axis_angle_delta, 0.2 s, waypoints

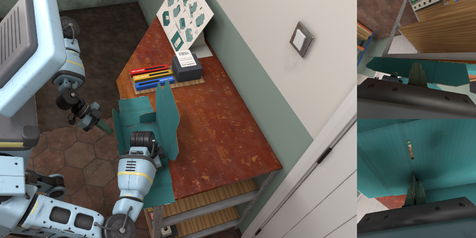R 535 -115 17, 29 -2 -96, 3 100 -1, 2. L 383 87 41, 63 -45 -63, 57 82 -2, 0. Base. Camera 337 -687 1120, 25 56 -79, 94 -32 8

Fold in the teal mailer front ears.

right position: -0.1 -0.1 -1.2; rotation: -0.91 0.36 0.19 2.7; gripper: 0.0
left position: 0.3 3.1 -0.7; rotation: 0.52 0.76 0.40 12.6
base: 0.0 0.0 0.0
